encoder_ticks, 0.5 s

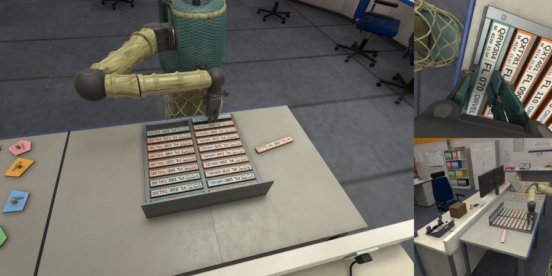R joints 97 35 83 133 -87 -84 10, 484 -11 39, 0 0 -100, 100 -3 0, 29. Torso joints 539. Base. Camera 1237 -272 817, -61 20 -77, 25 97 5
3157,2445,2992,3566,1054,1096,2159,29,539,0,0,2048

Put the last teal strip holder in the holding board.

3144,2445,2992,3565,1042,1095,2159,44,539,0,0,2048
